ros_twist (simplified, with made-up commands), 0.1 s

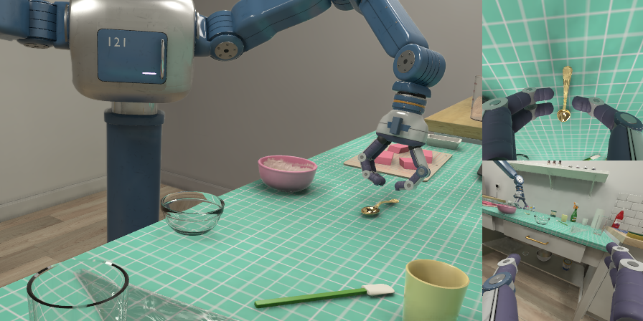R 605 -336 48, 43 90 -6, 88 -40 27, 126, tips 0 -75 146, 12 74 147, -12 74 147. L 551 488 33, 14 -18 -97, 77 64 -1, 24, tips 0 21 130, 12 -20 131, -12 -20 131. Camera 1411 38 325, -95 18 -27, 17 98 7

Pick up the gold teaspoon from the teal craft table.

right_twist: {linear: {x: 0.000, y: 0.000, z: 0.000}, angular: {x: 0.00, y: 0.00, z: 0.00}}
right_gripper: {position: 0.126}
right_thumb: {thumb_x: 0.000, thumb_y: 0.000, thumb_z: 0.000}
right_index: {index_x: 0.000, index_y: 0.000, index_z: 0.000}
right_middle: {middle_x: 0.000, middle_y: 0.000, middle_z: 0.000}
left_twist: {linear: {x: 0.005, y: 0.017, z: -0.082}, angular: {x: 0.00, y: 0.00, z: 0.00}}
left_gripper: {position: 0.024}
left_thumb: {thumb_x: 0.000, thumb_y: 0.000, thumb_z: 0.000}
left_index: {index_x: 0.000, index_y: 0.000, index_z: 0.000}
left_middle: {middle_x: 0.000, middle_y: 0.000, middle_z: 0.000}
